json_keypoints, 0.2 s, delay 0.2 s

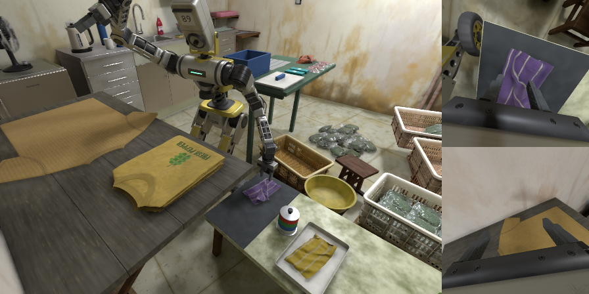R 515 -226 900, 81 -35 -46, -39 -92 1, 110. L 11 400 68, 0 0 -100, 15 99 0, 50. Base. Camera 1018 773 1003, -68 -47 -56, -56 83 -2
{"right": {"points": [416.9, -183.7, 955.7, 540.0, -166.2, 899.5, 489.0, -285.8, 900.9]}, "left": {"points": [11.3, 399.3, 188.4, 16.5, 434.3, 68.5, 6.2, 365.4, 68.2]}, "base": [0.0, 0.0, 0.000]}

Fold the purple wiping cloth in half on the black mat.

{"right": {"points": [417.1, -183.6, 955.7, 540.2, -166.1, 899.4, 489.2, -285.7, 900.9]}, "left": {"points": [94.5, 452.7, 186.3, 83.5, 488.1, 66.4, 105.3, 417.7, 66.2]}, "base": [0.0, 0.1, 0.000]}
